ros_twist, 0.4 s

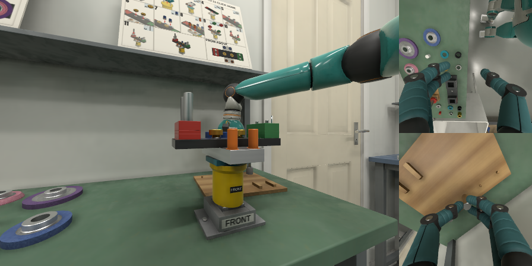R 596 -265 58, 6 6 -100, 64 76 9, 5, tips 0 -12 145, 12 9 146, -12 11 147. L 317 207 235, 1 -1 -100, -100 3 -1, 56, tips 0 37 146, 12 -36 147, -12 -36 147. Base. Head -18 0. Camera 185 -28 160, 95 -31 0, -31 -95 0

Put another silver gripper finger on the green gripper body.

right_twist: {linear: {x: -0.048, y: -0.016, z: 0.044}, angular: {x: 0.00, y: 0.00, z: 0.02}}
right_gripper: {position: 0.000}
right_thumb: {thumb_x: 0.000, thumb_y: 0.000, thumb_z: 0.000}
right_index: {index_x: 0.000, index_y: 0.000, index_z: 0.000}
right_middle: {middle_x: 0.000, middle_y: -0.001, middle_z: -0.002}
left_twist: {linear: {x: 0.000, y: 0.000, z: 0.000}, angular: {x: 0.00, y: 0.00, z: 0.00}}
left_gripper: {position: 0.056}
left_thumb: {thumb_x: 0.000, thumb_y: 0.000, thumb_z: 0.000}
left_index: {index_x: 0.000, index_y: 0.000, index_z: 0.000}
left_middle: {middle_x: 0.000, middle_y: 0.000, middle_z: 0.000}
cmd_vel: {linear: {x: 0.000, y: 0.000}, angular: {z: 0.000}}
head: {pan: 0.00, tilt: 0.00}
